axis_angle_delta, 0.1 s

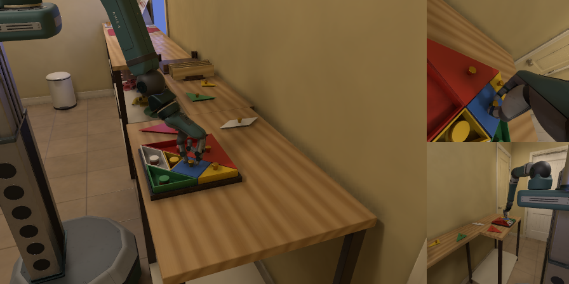R 454 -469 59, -9 -12 -99, 77 -63 1, 8, tips 15 30 124, 15 61 126, 7 45 63. Base. Camera 254 -1203 532, 30 82 -48, 94 -34 -1

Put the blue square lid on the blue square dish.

position: 0.0 0.0 0.0; gripper: 1.9; thumb: 0.0 -0.6 0.0; index: -0.1 0.9 -0.1; middle: 0.0 -0.1 0.4
base: 0.0 0.0 0.0
